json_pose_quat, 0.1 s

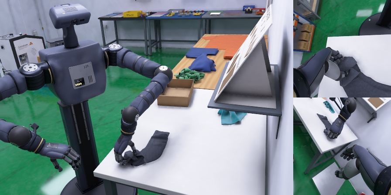R 451 -259 907, 9 15 -98, 49 85 17, 52, tips 15 13 125, 21 80 125, 4 80 125, -13 81 122, -27 83 109. L 471 11 823, 13 35 -93, 31 87 37, 37, tips 15 -21 125, 21 -72 125, 4 -73 125, -13 -73 122, -27 -76 109. Base. Camera 1333 -475 1575, -74 52 -42, 60 79 -8
{"right": {"position": [0.451, -0.259, 0.907], "rotation": [0.024, 0.257, 0.963, 0.084], "gripper": 0.052, "thumb": [0.015, 0.013, 0.125], "index": [0.021, 0.080, 0.125], "middle": [0.004, 0.080, 0.125], "ring": [-0.013, 0.081, 0.122], "little": [-0.027, 0.083, 0.109]}, "left": {"position": [0.471, 0.011, 0.823], "rotation": [0.035, 0.169, 0.967, 0.187], "gripper": 0.037, "thumb": [0.015, -0.021, 0.125], "index": [0.021, -0.072, 0.125], "middle": [0.004, -0.073, 0.125], "ring": [-0.013, -0.073, 0.122], "little": [-0.027, -0.076, 0.109]}, "base": [0.000, 0.000, 0.000]}

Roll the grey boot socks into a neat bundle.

{"right": {"position": [0.452, -0.259, 0.907], "index": [0.021, 0.080, 0.126]}, "left": {"position": [0.472, 0.014, 0.823], "rotation": [0.035, 0.169, 0.967, 0.188], "index": [0.021, -0.072, 0.126]}}
